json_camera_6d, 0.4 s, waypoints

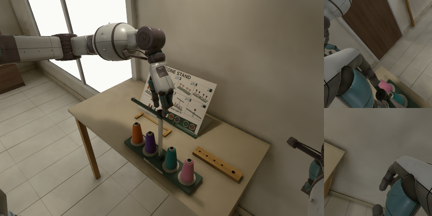R 450 225 610, -1 80 61, 79 -36 49, 20, tips 24 30 133, 25 87 135, 9 54 93. L -5 -1 769, -1 78 62, -47 -55 69, 24, tips 23 -28 153, 22 -89 154, 9 -55 84. Base. Camera 789, 1 -79 -61
{"right": {"position": [0.450, 0.225, 0.610], "rotation": [-0.611, -0.486, 0.625, 0.792, -0.361, 0.493], "gripper": 0.020, "thumb": [0.024, 0.030, 0.133], "index": [0.025, 0.087, 0.135], "middle": [0.009, 0.054, 0.093]}, "left": {"position": [-0.005, -0.001, 0.769], "rotation": [-0.881, 0.289, -0.375, -0.473, -0.549, 0.689], "gripper": 0.024, "thumb": [0.023, -0.028, 0.153], "index": [0.022, -0.089, 0.154], "middle": [0.009, -0.055, 0.084]}, "base": [0.000, 0.000, 0.000]}

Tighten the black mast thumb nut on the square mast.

{"right": {"position": [0.450, 0.226, 0.611], "rotation": [-0.611, -0.486, 0.625, 0.792, -0.361, 0.493], "gripper": 0.021, "thumb": [0.024, 0.029, 0.133], "index": [0.025, 0.087, 0.135], "middle": [0.009, 0.054, 0.092]}, "left": {"position": [-0.048, -0.029, 0.704], "rotation": [-0.881, 0.288, -0.375, -0.473, -0.548, 0.690], "gripper": 0.026, "thumb": [0.022, -0.026, 0.153], "index": [0.022, -0.089, 0.154], "middle": [0.009, -0.054, 0.093]}, "base": [0.000, 0.000, 0.000]}
